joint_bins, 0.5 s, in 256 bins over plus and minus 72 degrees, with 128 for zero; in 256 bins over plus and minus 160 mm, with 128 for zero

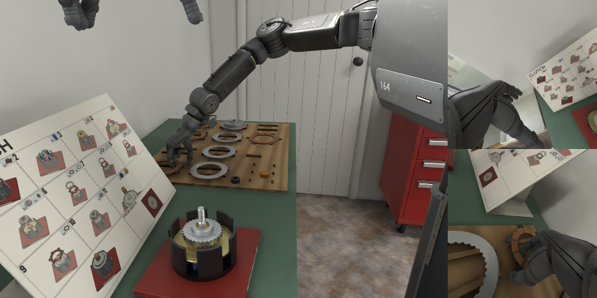R joints 87 54 -122 84 79 -21 19, 578 -304 23, -2 -1 -100, 93 37 -2, 22, tips 13 15 105, 13 64 106, 5 37 62, -8 34 55, -18 32 50. L joints 144 48 -124 102 98 -68 49, 538 223 420, 0 0 -100, -100 0 0, 81, tips 13 10 103, 18 -89 104, 3 -90 105, -11 -90 102, -24 -88 86. Torso joints 792. Base. Camera 477 526 410, -4 -92 -38, -100 5 -3

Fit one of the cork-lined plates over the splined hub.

128 128 128 128 128 128 128 2 128 137 126 128 118 126 128 128 127 128 128 128 128 129 127 128 128 128 128 128 128 128 255 128 128 128 128 128 128 128 128 128 128 128 128 128 128 128 128 128 128 128
